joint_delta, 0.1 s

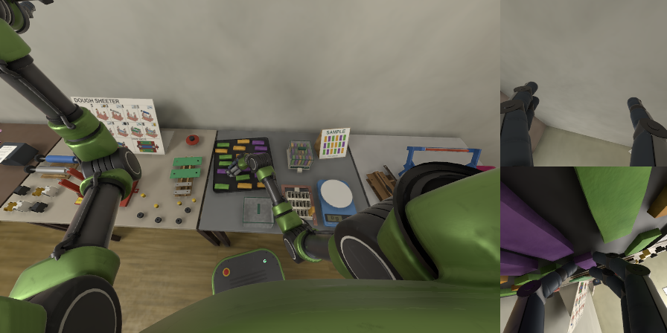R joints -9 4 97 14 -53 -128, 586 -22 23, 16 73 -67, -89 40 21, 19, tips 0 -18 145, 12 21 147, -12 15 145. L joints 11 63 114 -4 -110 -7, 714 346 728, 94 17 28, 26 16 -95, 126, tips 0 75 145, 12 -74 147, -12 -74 147. Torso joints 589. Base. Head -14 57. Camera 102 -16 781, 53 -13 -84, -24 -97 0

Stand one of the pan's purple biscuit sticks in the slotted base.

R498500529481465509485t500505498i500492498m500500500 B500500500 E501500
